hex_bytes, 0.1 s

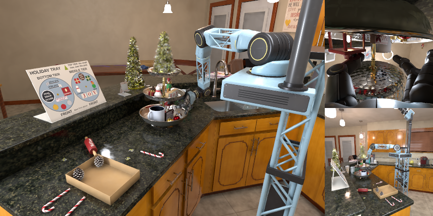R 94 536 1508, -85 27 -46, 48 0 -88, 80, tips 0 -52 176, 30 125 157, 0 51 178, -30 125 157. Base. Camera 681, 1 35 94, 100 -1 0

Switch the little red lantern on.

7DD8197EE800800800787800800800800800800800800800800800800800800800
